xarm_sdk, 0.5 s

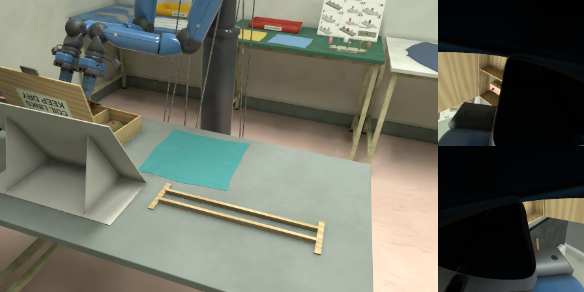R 564 -144 119, 46 17 -87, 82 31 49, 4. L 529 -45 119, 46 18 -87, -81 -31 -49, 4. Base. Camera 1127 1146 672, -64 -57 -51, -69 72 5
right.set_servo_cartesian([564.3, -143.7, 118.8, 150.7, -0.2, 110.6])
right.set_gripper_position(32)
left.set_servo_cartesian([528.8, -44.6, 118.8, -150.5, 0.2, -69.1])
left.set_gripper_position(39)
base.move(0.0, 0.0, 0.0)

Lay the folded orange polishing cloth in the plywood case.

right.set_servo_cartesian([631.0, -118.4, 55.8, 149.2, 0.0, 110.4])
right.set_gripper_position(0)
left.set_servo_cartesian([595.5, -20.4, 56.1, -148.8, 0.1, -69.3])
left.set_gripper_position(55)
